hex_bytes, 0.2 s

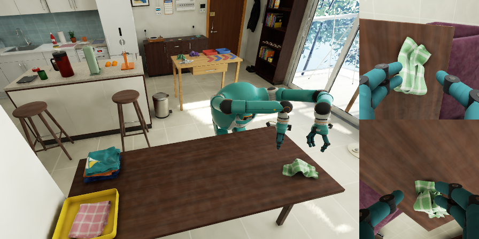R 554 771 805, 4 98 -18, 50 13 85, 46, tips 0 -32 145, 12 31 147, -12 31 146. L 769 784 783, 6 96 -29, 20 -30 -93, 49, tips 0 34 145, 12 -33 146, -12 -33 147. Base. Camera 959, -3 58 82, 100 5 0

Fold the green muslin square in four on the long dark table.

7A67E189E7F381A9C8A298008008008008008008008008008018418648008008009A7800800800800800800800800800800800800
